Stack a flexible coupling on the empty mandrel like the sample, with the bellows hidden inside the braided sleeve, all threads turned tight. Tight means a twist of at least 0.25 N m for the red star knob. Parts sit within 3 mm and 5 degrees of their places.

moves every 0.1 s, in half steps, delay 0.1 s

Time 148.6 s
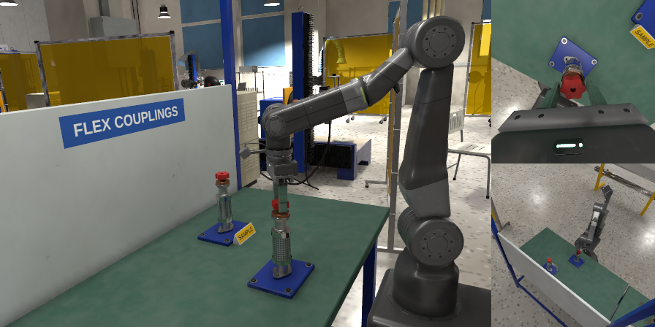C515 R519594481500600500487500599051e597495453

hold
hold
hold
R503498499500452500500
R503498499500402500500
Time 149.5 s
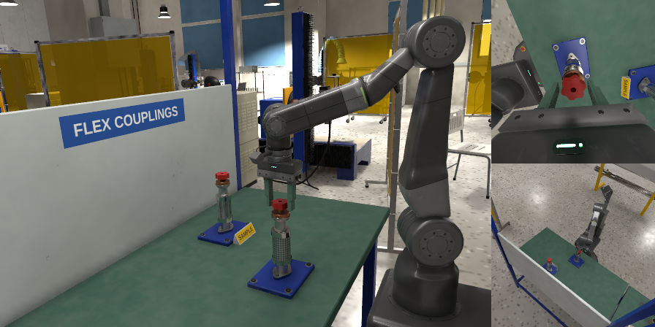C515 R519593481500600501415499552056e598495453

R500500500500384500500
R502498501500384500500
R502498501500384500500
R500500500501384498500
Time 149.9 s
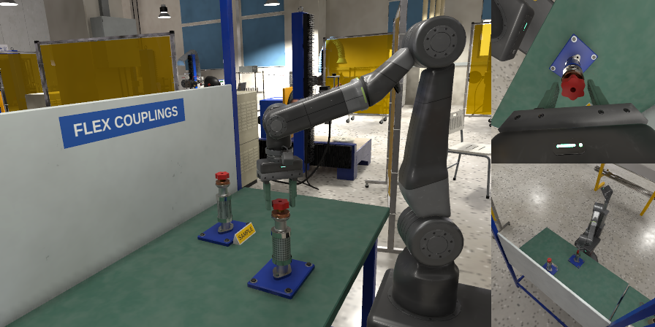C515 R519593481499600500406499467056e598495453

R500500500501384498500
R500500500500384500500
R502500501500384500500
R502500501500384500500
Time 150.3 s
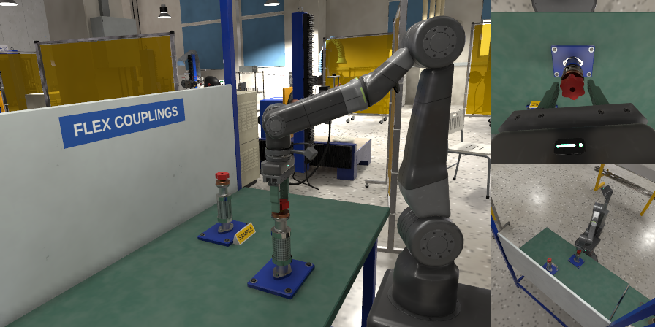C515 R519594481500600500467500406056e598495453

R500500500500384500500
R500498500500386500500
R500498500500386500500
R502500501500384500500
